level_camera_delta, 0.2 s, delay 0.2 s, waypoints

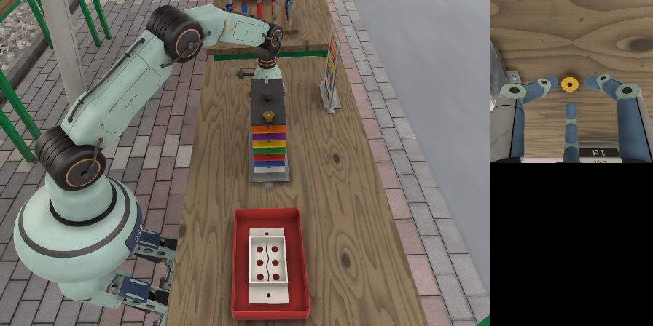R 40 778 1011, 0 100 0, 51 0 86, 46, tips 0 -31 147, 27 16 146, -27 16 146. Base. Camera 823, -4 73 68, 100 5 0

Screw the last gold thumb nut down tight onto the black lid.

R502524498500500500485t500509499i493496500m507496500 B500500500
